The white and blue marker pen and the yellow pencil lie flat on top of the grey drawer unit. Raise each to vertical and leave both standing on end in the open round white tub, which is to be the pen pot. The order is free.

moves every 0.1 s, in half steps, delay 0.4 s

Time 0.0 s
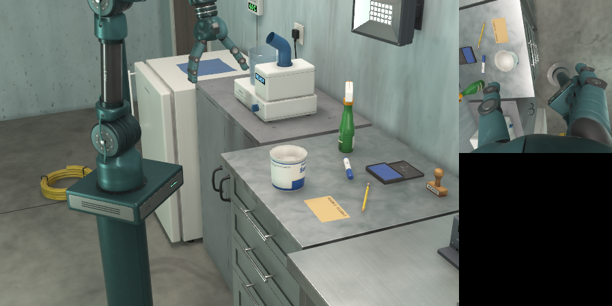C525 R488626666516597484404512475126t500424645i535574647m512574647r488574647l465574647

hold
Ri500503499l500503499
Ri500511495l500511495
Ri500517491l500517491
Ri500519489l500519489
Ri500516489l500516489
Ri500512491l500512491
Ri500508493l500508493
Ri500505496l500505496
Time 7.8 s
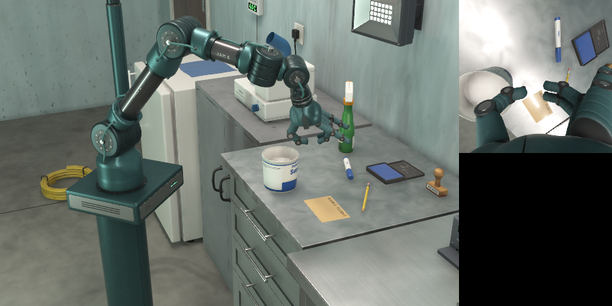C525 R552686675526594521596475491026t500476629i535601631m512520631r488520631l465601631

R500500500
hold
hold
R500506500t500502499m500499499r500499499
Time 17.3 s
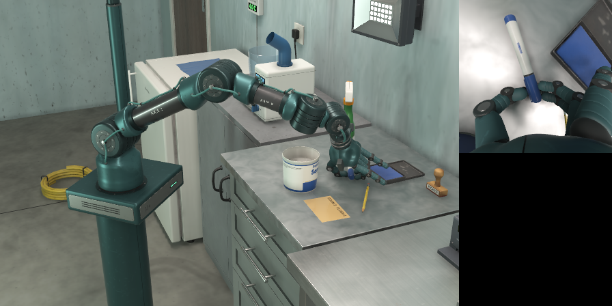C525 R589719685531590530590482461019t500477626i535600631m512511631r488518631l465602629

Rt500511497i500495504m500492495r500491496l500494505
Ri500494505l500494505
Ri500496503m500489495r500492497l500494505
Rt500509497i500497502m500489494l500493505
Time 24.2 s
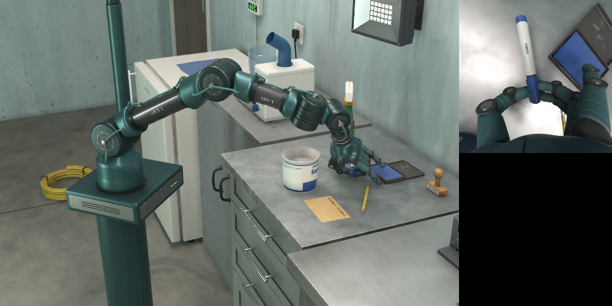C525 R590715686533590529590480461014t500480628i535581644m512511631r488514630l465580644

R462380477462496482500
R454378470452494484500
R447380469444494488500t500510496m500489493r500492496
R440392465434492492500m500488492
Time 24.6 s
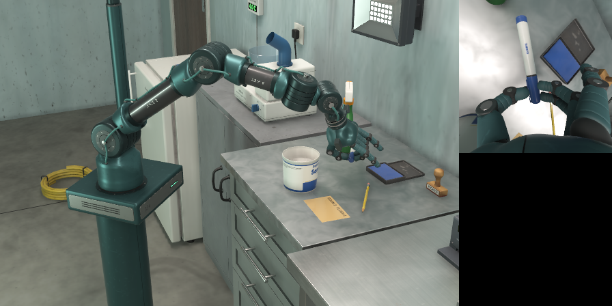C525 R587698684541589519588467465014t500480628i535578645m512511631r488514630l465578645

R434404463429492498500
R428422460422490506500
R427440459417490512500
R424462462418492520500
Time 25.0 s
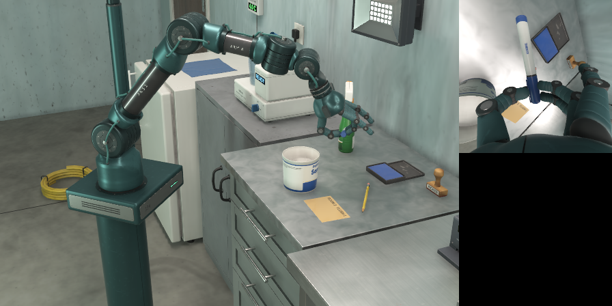C525 R577676678549587491585450483014t500480628i535578645m512511631r488514630l465578645

R426478463418494526500
R434490468428496527500
R448498475440498525500
R462500482456500519500
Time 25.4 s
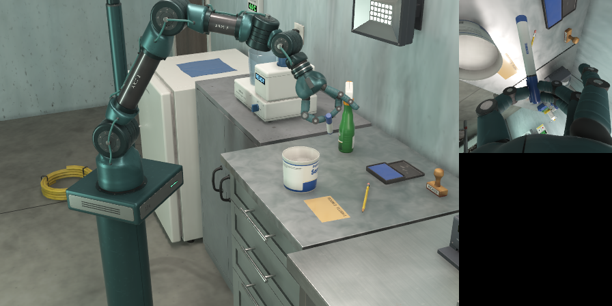C525 R564663670546575453588455514014t500480628i535578645m512511631r488514630l465578645

R477502490471500514500
hold
R497502497495502503500
hold
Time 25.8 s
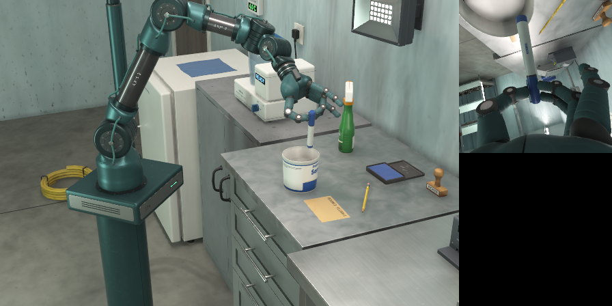C525 R552661664537558428593478530014t500480628i535578645m512511631r488514630l465578645

hold
hold
R500512500
R500526500
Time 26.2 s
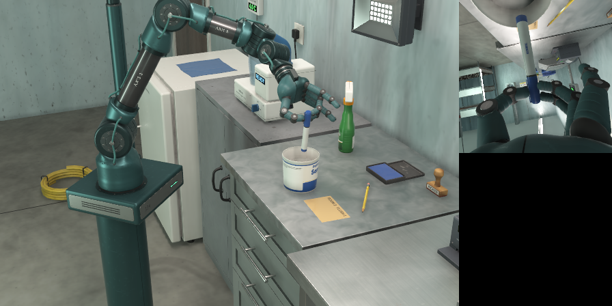C525 R551662663535554424594483531014t500480628i535578645m512511631r488514630l465578645

R501550501
R503568503499498501500
R503584503500498503500
R503588503500498503500
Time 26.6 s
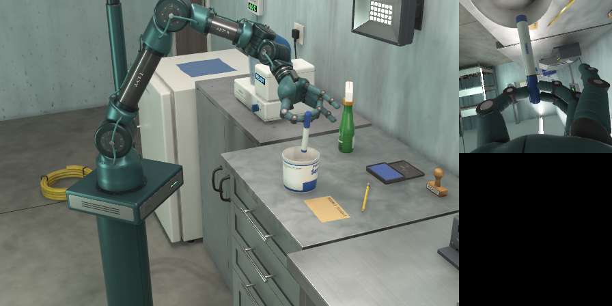C525 R551664663535554424594483531014t500480628i535578645m512511631r488514630l465578645

R501582501
R501572501499498501500
R501556499
R503542497
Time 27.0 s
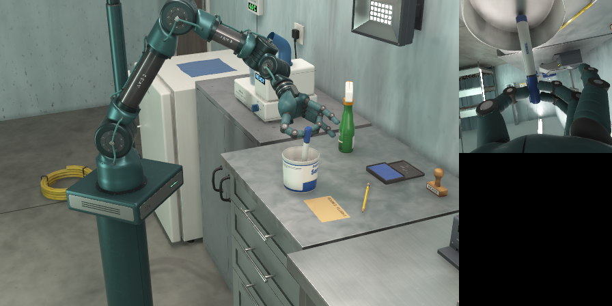C525 R552678664535554424594484532014t500480628i535578645m512511631r488514630l465578645

R503526497
R501516499t500507498m500490493r500494497
Rt500502499m500496498r500498499
R500502500t500499500m500501500r500501500
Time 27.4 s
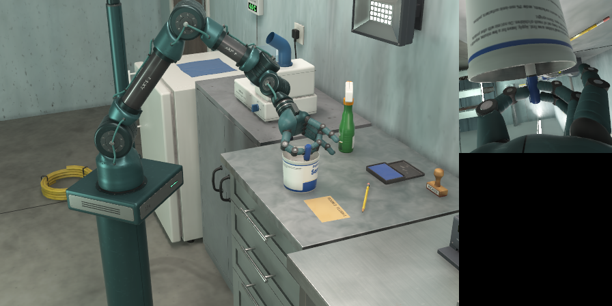C525 R552689663535554424593485533014t500480628i535578645m512511631r488514630l465578645

hold
Rt500499500m500501500
Rm500502500r500501500
Rt500496500m500503500r500503500
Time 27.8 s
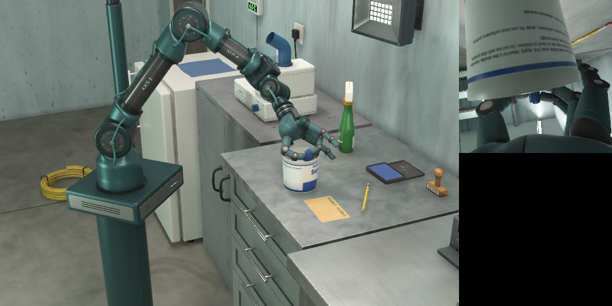C525 R552691663535554424593485533015t500480628i535578645m512511632r488515631l465578645

Rt500492501i500508496m500508499r500507499l500508496
Rt500491500i500516491m500510499r500507499l500514492
Rt500491501i500516490r500504500l500514492
Rt500492501i500515490l500513491
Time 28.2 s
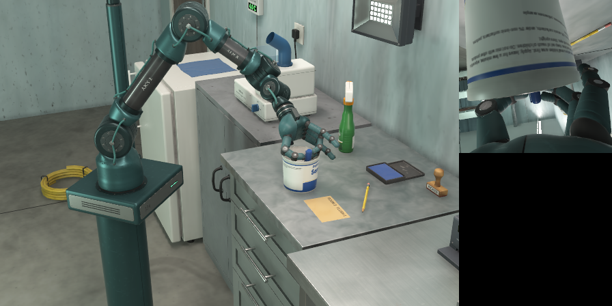C525 R552691663535554424593485533018t500479628i535578645m512513632r488517631l465578645

Rt500493501l500512491
Ri500507495l500509493
hold
Ri500502498
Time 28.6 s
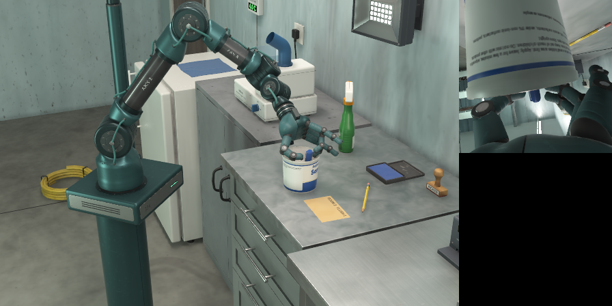C525 R552691664535554424593485532032t500473628i535595635m512522631r488523630l465593637

Rt500497502l500501499
Rt500498502
Rt500499502i500503497
R499502499
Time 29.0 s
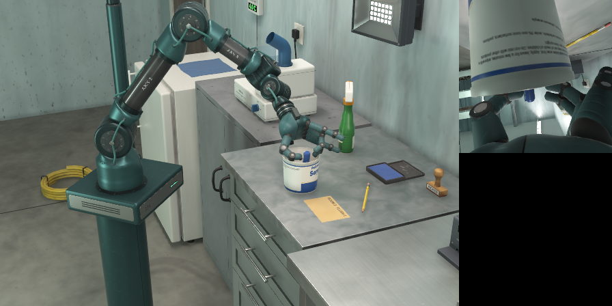C525 R552691663535554424593485532035t500470628i535602630m512523631r488523631l465602630

R496500502t500500501
R493492507
R490480518t500501500
R490464526503502497500t500497500m500504500r500504500
R493452532505508491500t500499499
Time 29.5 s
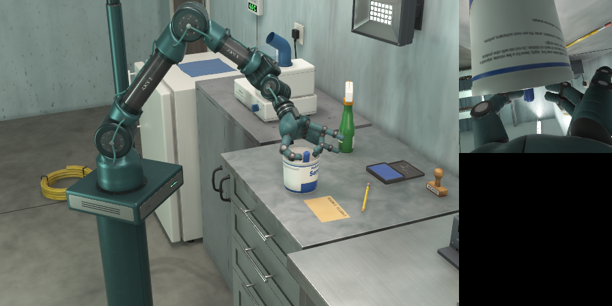C525 R552691664535554424593485532034t500470629i535600631m512523631r488523631l465602629

R503448527512516481500t500500499
R517450520520526469500t500501499
R533458508529536459500
R547468499534546447500t500501500
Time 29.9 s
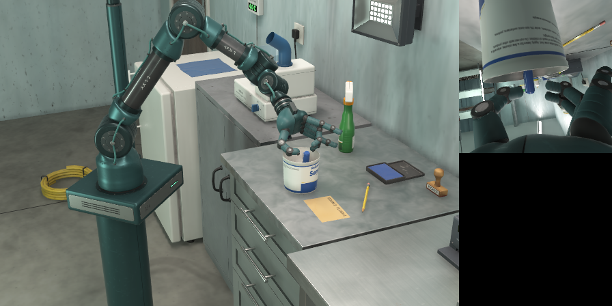C525 R550685668535555424594483531038t500469629i535601631m512525631r488526631l465602629

R556480488538552443500
R557488487539554438500
R559494485539556438500
R559504485538556440500
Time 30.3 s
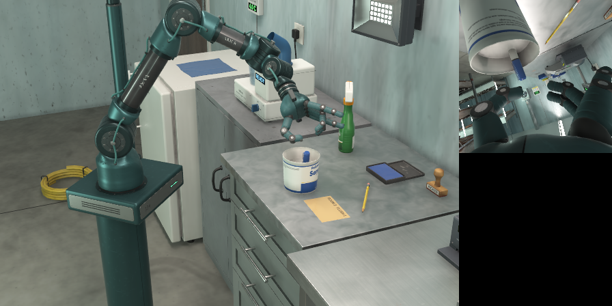C525 R556677670533559426590456505038t500470628i535601631m512527631r488527631l465602629

R560516487538556443500
R560526487538558440500
R560536487536560441500
R561548485538560443500
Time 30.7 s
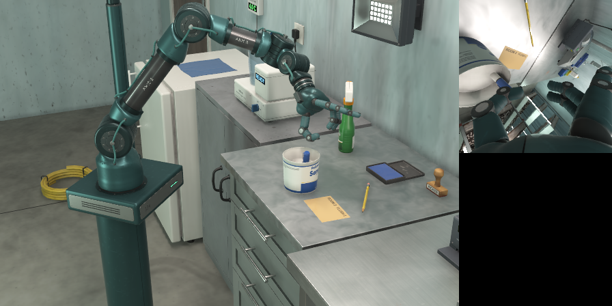C525 R566676668531564430560430462038t500471628i535601631m512527631r488527631l465602629

R560558487537560444500
R560568484537562444500
R560578487537564444500
R560586484538564445500
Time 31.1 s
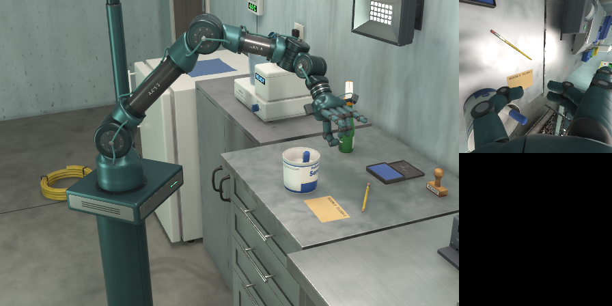C525 R578682665530569434511429430038t500471628i535601631m512527631r488527631l465602629

R556586488534558450500
R548578489530552457500
R536562492524540468500
R525542496517528478500
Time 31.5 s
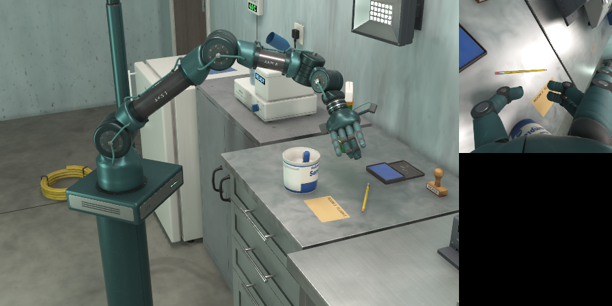C525 R589696662529574440457454422038t500471628i535601631m512527631r488527631l465602629

R514524496509516487500
R507510498
hold
hold
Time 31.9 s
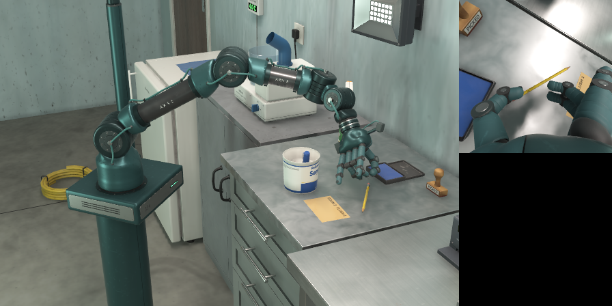C525 R597709661530577444429479433038t500471628i535601631m512527631r488527631l465602629

hold
R500504500503500503500
R500510500506502505500
R501520499510504509500
R501526499512504511500
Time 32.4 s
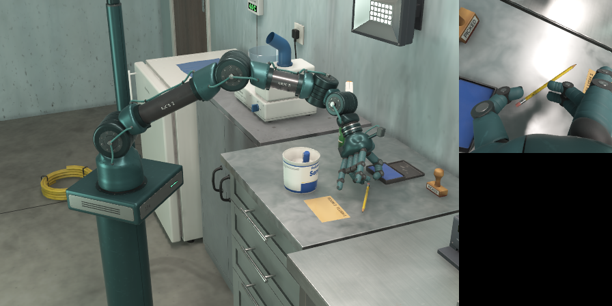C525 R598710660530577444426482435038t500471628i535601631m512527631r488527631l465602629

R503530497
R501524499504502504500
R500518500
R500512500
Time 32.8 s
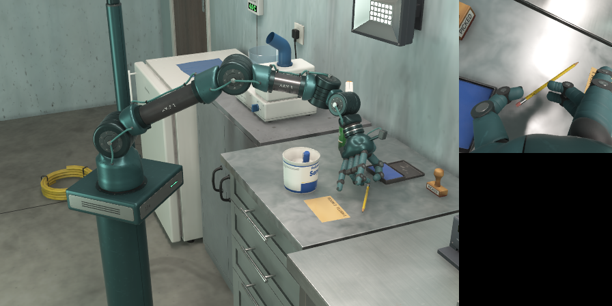C525 R598714660525582448426482436038t500471628i535601631m512527631r488527631l465602629

hold
hold
hold
Rt500504500i500502498m500496500r500497500
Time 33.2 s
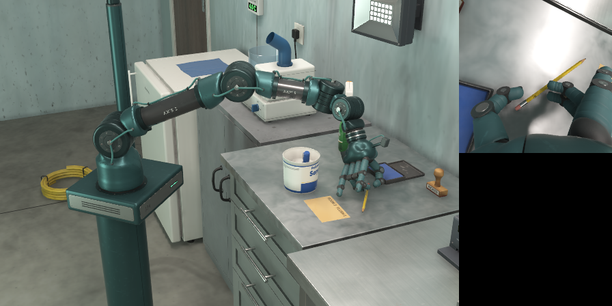C525 R598717660523583449426482436038t500471628i535601631m512527631r488527631l465602629

Rt500505500m500495500r500495500
Rm500495500r500495500
Rt500504500m500495500r500495500
Rm500495500r500495500
Rt500503500m500495500r500495500
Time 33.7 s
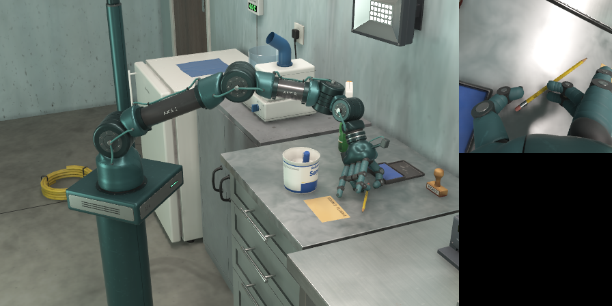C525 R598718660523583449426482436034t500473628i535600631m512524631r488525631l465602629

Rt500503500m500495500r500495500
Rt500504500m500495500r500495500
Rt500504499m500495500r500495500
Rt500505499m500495500r500495500
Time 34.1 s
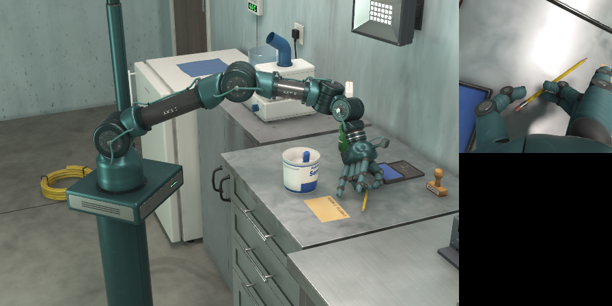C525 R598718660523583449426482436024t500476629i535600632m512518631r488519631l465602629

Rt500505499m500495500r500495500
Rt500505500m500495500r500495500
Rt500505500m500495500r500495500
Rt500505500m500495500r500495500
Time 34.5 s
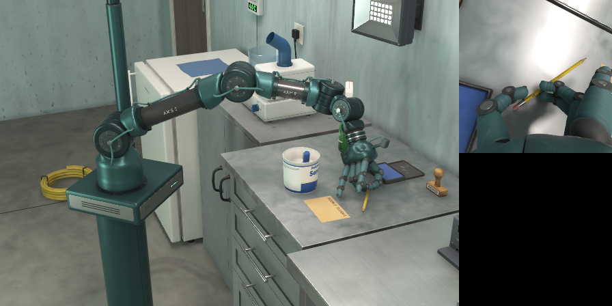C525 R598718660523583449426482436015t500479629i535600632m512513631r488513631l465602629

Rt500505499m500496500r500495500
Rt500506499r500501500
Rt500506499
Rt500506499r500502500
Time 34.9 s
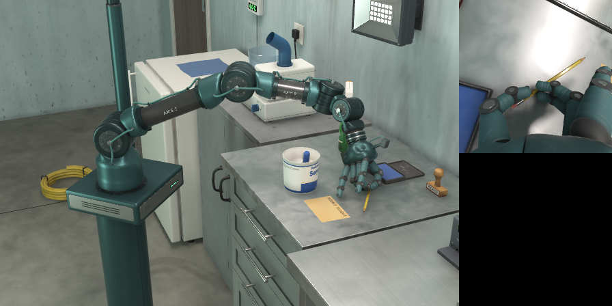C525 R598718660523583449426482436005t500484629i535600632m512507631r488508631l465602629

R500502500t500506499
Rt500501499m500499500r500499500
Rt500503498i500501499m500497499r500497499l500498502
Rt500505496i500498502m500496497r500495498l500494505
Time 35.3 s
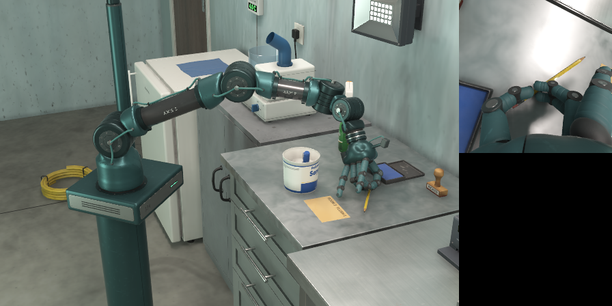C525 R598717660523583449426482436000t500489629i535600632m512504631r488508630l465602629

Ri500495504m500496497r500494498
Ri500493505l500494505
Rt500505497i500493505l500494505
Ri500493505l500493505
